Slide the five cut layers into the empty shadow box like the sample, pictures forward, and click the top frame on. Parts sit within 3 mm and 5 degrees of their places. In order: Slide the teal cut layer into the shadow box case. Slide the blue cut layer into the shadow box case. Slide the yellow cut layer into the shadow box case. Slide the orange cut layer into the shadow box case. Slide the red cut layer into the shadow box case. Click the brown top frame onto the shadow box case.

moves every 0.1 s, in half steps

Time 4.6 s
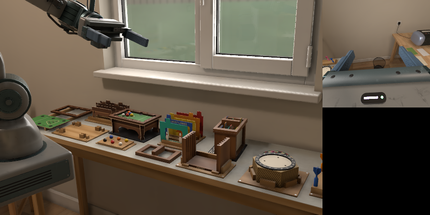C517 R481526462569527433433488427110e367471474

hold
B505500500
B518500500
B534500500
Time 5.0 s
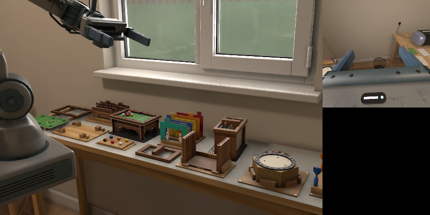C517 R484526464569526433433488427110e368471476

B545500500
B545500500
B533500500
B516500500
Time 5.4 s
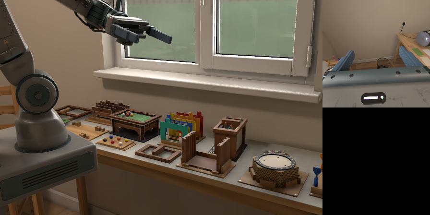C517 R497527476569527433433487427110e381471487

hold
hold
hold
hold
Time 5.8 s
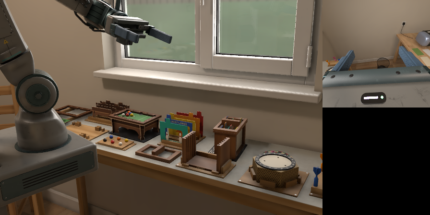C517 R496526475569527433433488427110e382471488

hold
hold
R501500502
R506502507
R513506517502498501500
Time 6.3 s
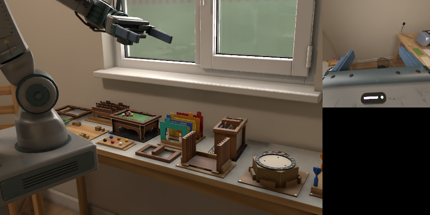C517 R496527475569526433433488427110e382471488

R526510530507496502500
R533516542509496503500
R542522556510496505500
R549530573511494509500
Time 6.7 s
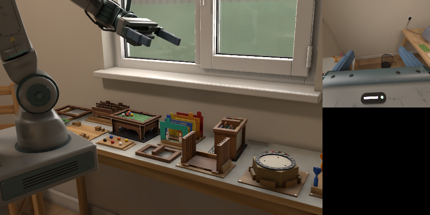C517 R504530485570533437436490424110e390469491

R553536589515492510500
R555544601517492509500
R553554616518492511500
R548566628519492513500
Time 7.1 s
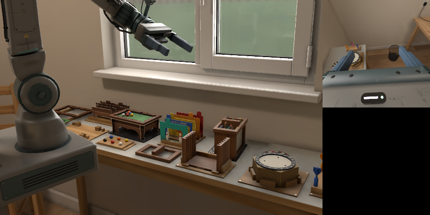C517 R514540507570545445440495420110e407466499

R541574638519492513500
R530582645519492515500
R520592653520492517500e585522581
R508598654518492518500e576530588
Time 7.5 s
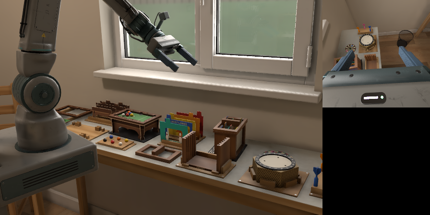C517 R520557537566559455444499417110e426469514

R495602652518494518500e567536593
R482604645516496518500e560542589
R474604637516498518500e551546587
R464602625514498519500e543548581
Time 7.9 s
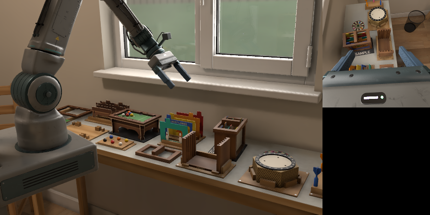C517 R516578566559572463446501416110e439478533

R458596612513498517500e534546573
R456588597511500516500e526546567
R457578581508500514500e519542559
R461564566508500512500e512536549
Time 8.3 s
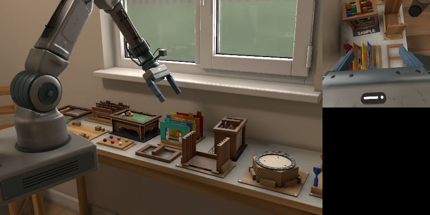C517 R507596585551580467446500416110e444487547

R469550551505500511500e508530535
R477536534504500507500
R485522519
hold
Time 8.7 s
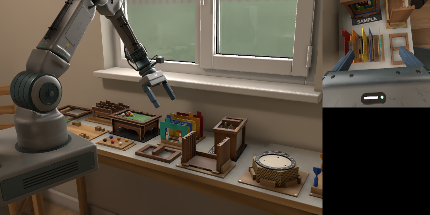C517 R502602591548582469446500416110e446492553

hold
R502500499
hold
R502502499500500500460
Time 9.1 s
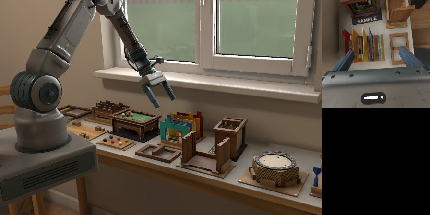C517 R502602591548583469446500416109e446492553

R502518493500500500460
R504534486500502500460
R506546484500502500460
R506548484500500500466
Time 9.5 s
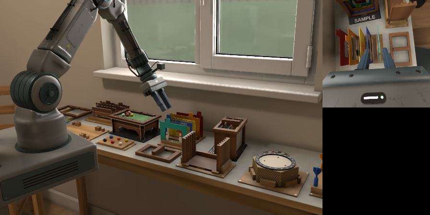C517 R503609589547582469445500416022e447495555

R508550485
R509548487
R510540491
R507526494
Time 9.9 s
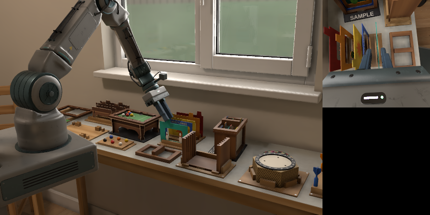C517 R505618586547583469445500416022e450499558

R503512497
hold
hold
R500500500500500500478
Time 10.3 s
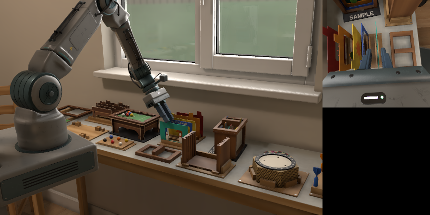C517 R505619586547582469445500416021e450500559

hold
hold
hold
R500496500
R500472500
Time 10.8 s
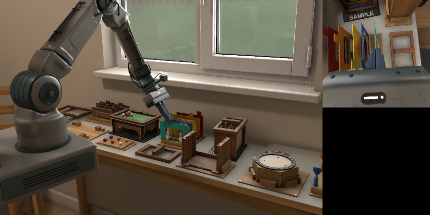C517 R505619586547582469445500416001e450500559

R502444499
R503414495
R505400490
R510394478
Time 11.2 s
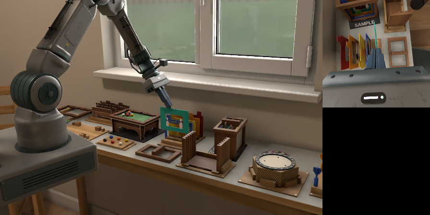C517 R506601585547583469446500416001e447492551

R520400463
R533420442
R542440425
R549466412
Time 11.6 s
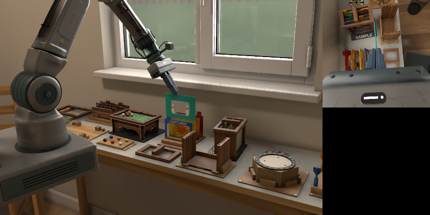C517 R513586573547583470446500416001e444482538

R552484407500502500500
R555496404
R555500404
R553502405
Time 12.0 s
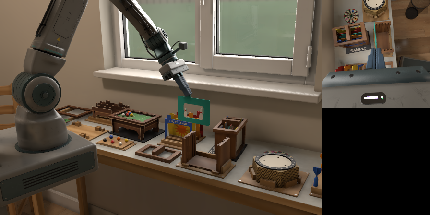C517 R524585553547583469445500417001e445479530

R551506410
R541510427
R528516448
R513512473
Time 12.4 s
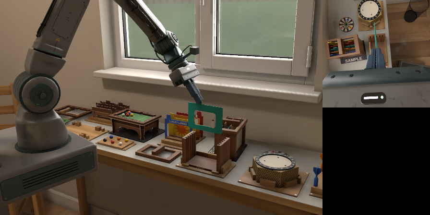C517 R532588540547583469445500417001e448479525

hold
R500500500
hold
R501504502
R501516504
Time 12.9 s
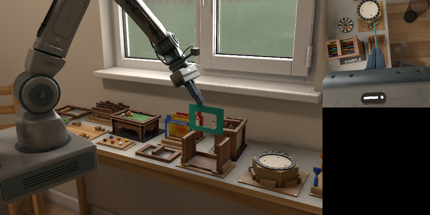C517 R532588540547583469445500417001e449479525

R501530504
R501536502498500501500
R501534502
R499534502
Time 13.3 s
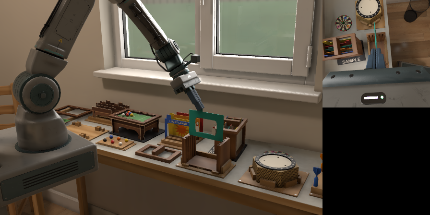C517 R532595540547583468445499417001e452482528

R501538502
R500552500
R500564500
R498574501
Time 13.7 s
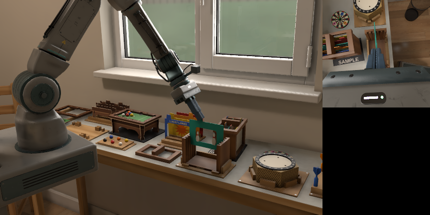C517 R532605540547583468445499417001e456487533

R498572501
R500558500
R500542500
R500522500
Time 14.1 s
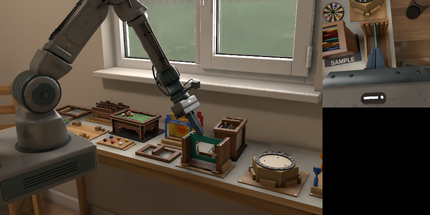C517 R532617540547583468445499417001e461494540

hold
hold
R500502500501500502521
hold
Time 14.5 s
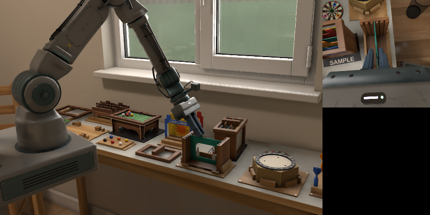C517 R532618540546583468445499417022e462494541

hold
hold
R500494500
R499472502
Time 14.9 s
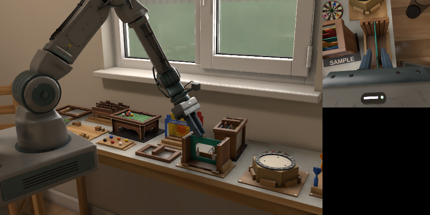C517 R532617540546583469445499417022e462494540

R495452510
R481450541
R467464572
R457482596499498498500
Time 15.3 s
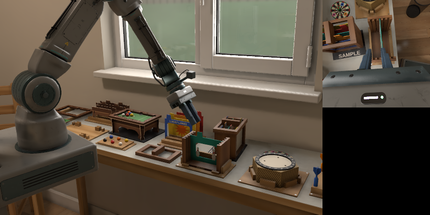C517 R527609550546583469445499417022e457489538

R455494601
R455500601
R455502601
R454500599
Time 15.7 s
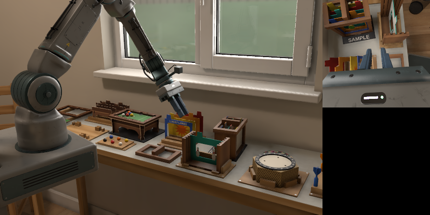C517 R518608571547582469445499416022e453492546

R454500599499500498500
R456504598
R459508594
R467516572
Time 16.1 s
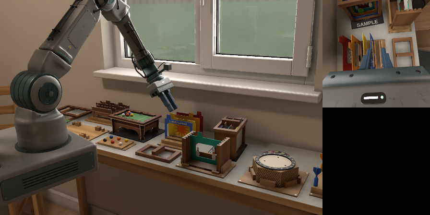C517 R509609590548582468445499416022e450497555

R477520549
R488516524
hold
hold
hold
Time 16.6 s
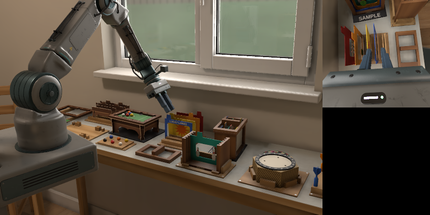C517 R507612595548582468445500416022e449500560

hold
R492516507
R485534513500502500500
R488540510
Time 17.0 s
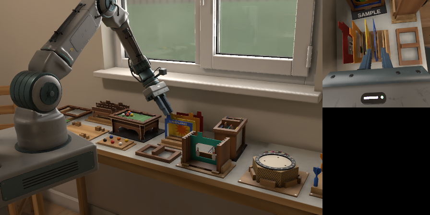C517 R505616596548582468445500417022e449502562

R500530500
R505516494
hold
hold
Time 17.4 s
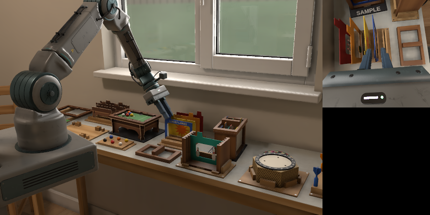C517 R505619596548582468445500417022e450505563

R500500500501500502478
hold
hold
hold
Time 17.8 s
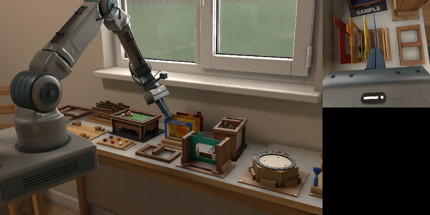C517 R505619596547582468445499417001e450505563

R500494500
R500468500
R499438498
R502406493
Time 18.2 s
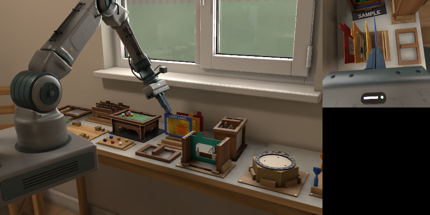C517 R505611596547582468445499417001e449501561

R504392484
R509388468499500498500
R516400447
R523424422
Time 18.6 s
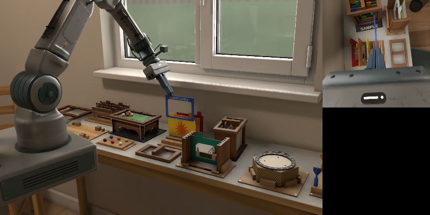C517 R508590588548582468445500416001e445489549

R529452402
R534476390
R536492387
R535500385
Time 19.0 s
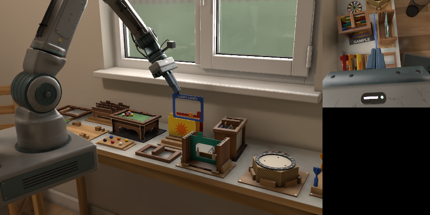C517 R514585566548582468445500416001e443480535

R535500385
R535500385
R532504390
R526512411
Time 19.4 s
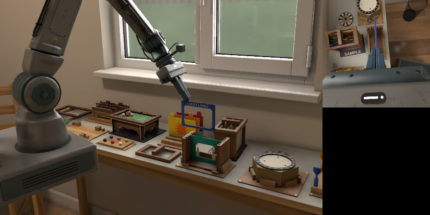C517 R521586543548582468445500417001e442477526

R519516438
R511514467
hold
hold
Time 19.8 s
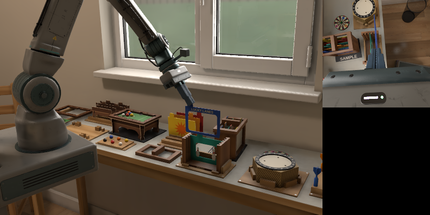C517 R523588537548582468445500417001e443477524

hold
hold
R501516502500498500500
R499532502
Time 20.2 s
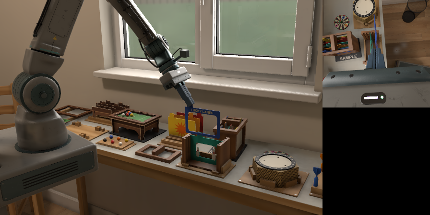C517 R523590537548582469445500416001e444477524

R499538502
R500532500
R499532498
R500536500
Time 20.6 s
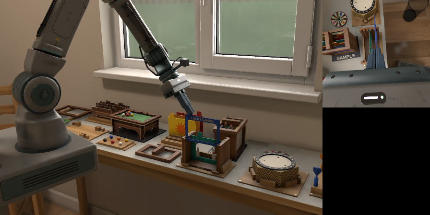C517 R523597538548582469446500416001e447480528

R501552502
R501566502
R500574500
R500572500
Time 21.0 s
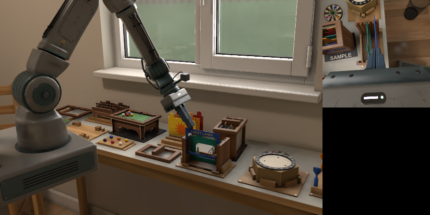C517 R523610538548582468445500416001e453486535

R500558500
R500542500
R500520500
R500506500
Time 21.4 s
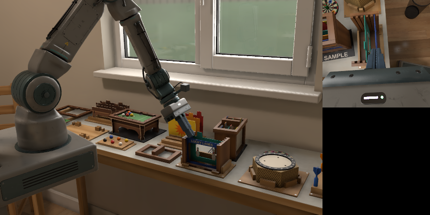C517 R523617537548582468445500416001e457491541

hold
hold
R500502500500500500521
hold
R500502500
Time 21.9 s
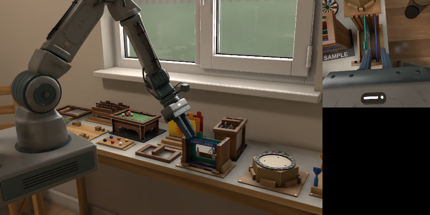C517 R523618538548582468446500416022e457491541

hold
R499484502
R498456507
R495444531
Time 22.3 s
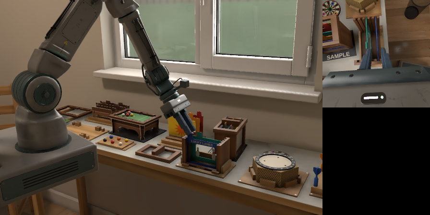C517 R523612539548582469445500416022e455489539

R487456570
R483478603
R480492614
R479498613
